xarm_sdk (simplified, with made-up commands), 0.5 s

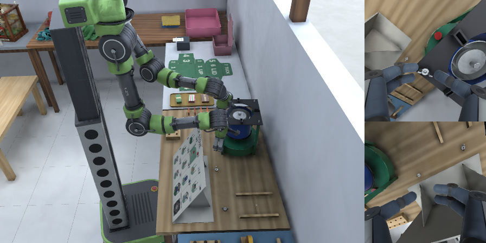R 474 -289 229, 0 0 -100, -57 -82 0, 30, tips 0 -24 130, 12 23 131, -12 23 131. L 542 -131 258, 1 0 -100, 92 39 1, 30, tips 0 25 129, 12 -21 130, -12 -25 131. Base. Camera 80 -1319 1327, 15 74 -65, 97 -23 -4
right.set_servo_cartesian([473.9, -288.6, 229.5, -179.9, 0.2, -35.0])
right.set_gripper_position(203)
right.move_thumb(0.0, -24.2, 129.8)
right.move_index(11.5, 22.8, 130.8)
right.move_middle(-11.5, 23.2, 131.2)
left.set_servo_cartesian([541.6, -130.8, 258.4, 179.6, 0.1, 112.7])
left.set_gripper_position(205)
left.move_thumb(0.0, 24.5, 129.3)
left.move_index(11.5, -20.6, 130.4)
left.move_middle(-11.5, -25.3, 130.7)
base.move(0.0, 0.0, 0.0)

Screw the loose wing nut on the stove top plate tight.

right.set_servo_cartesian([473.9, -288.7, 229.4, -179.9, 0.2, -35.0])
right.set_gripper_position(204)
right.move_thumb(0.0, -24.1, 129.9)
right.move_index(11.5, 22.9, 130.8)
right.move_middle(-11.5, 23.0, 131.4)
left.set_servo_cartesian([525.3, -145.5, 278.4, 182.4, 0.0, 129.8])
left.set_gripper_position(485)
left.move_thumb(0.0, 45.3, 145.9)
left.move_index(11.5, -44.6, 146.4)
left.move_middle(-11.5, -45.0, 147.2)
base.move(0.0, -0.1, 0.0)
